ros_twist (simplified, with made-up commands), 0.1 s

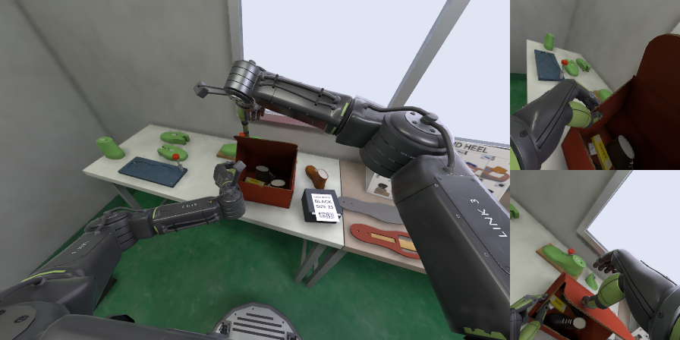R 597 102 318, 18 0 -98, 98 3 18, 67, tips 15 7 125, 21 89 126, 4 90 126, -13 91 122, -27 92 108. L 566 153 154, 86 -26 -43, -33 -94 -9, 0, tips 16 -38 125, 25 -52 126, 6 -50 124, -10 -43 56, -22 -42 51. Base. Camera 105 13 608, 70 10 -70, 14 -99 0

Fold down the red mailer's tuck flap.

right_twist: {linear: {x: -0.042, y: 0.004, z: -0.061}, angular: {x: 0.00, y: 0.00, z: 0.00}}
right_gripper: {position: 0.073}
right_thumb: {thumb_x: -0.001, thumb_y: -0.018, thumb_z: -0.009}
right_index: {index_x: 0.000, index_y: 0.000, index_z: 0.000}
right_middle: {middle_x: 0.000, middle_y: 0.000, middle_z: 0.000}
right_ring: {ring_x: 0.000, ring_y: 0.000, ring_z: 0.000}
right_little: {little_x: 0.000, little_y: 0.000, little_z: 0.000}
left_twist: {linear: {x: 0.000, y: 0.000, z: 0.000}, angular: {x: 0.00, y: 0.00, z: 0.00}}
left_gripper: {position: 0.000}
left_thumb: {thumb_x: 0.000, thumb_y: 0.000, thumb_z: 0.000}
left_index: {index_x: 0.000, index_y: 0.000, index_z: 0.000}
left_middle: {middle_x: 0.000, middle_y: 0.000, middle_z: 0.000}
left_ring: {ring_x: 0.000, ring_y: 0.000, ring_z: 0.000}
left_little: {little_x: 0.000, little_y: 0.000, little_z: 0.000}
cmd_vel: {linear: {x: 0.000, y: 0.000}, angular: {z: 0.00}}
